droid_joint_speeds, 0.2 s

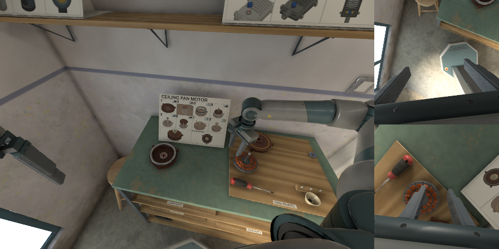R joints 74 70 -92 122 -104 79 -44, 467 -381 997, 1 0 -100, 99 14 1, 51. L joints 102 62 -69 141 -61 104 -95, 356 283 1277, 0 0 -100, 0 -100 0, 128. Torso joints 864. Base. Camera 133 -24 1592, 68 -21 -70, -29 -96 0

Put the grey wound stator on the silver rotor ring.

[-0.10, 0.44, 0.02, -0.04, 0.03, -0.15, -0.47, 0.61, 0.00, 0.00, 0.00, 0.00, 0.00, 0.00, 0.00, 0.00, 0.000, 0.000, 0.000, 0.00]
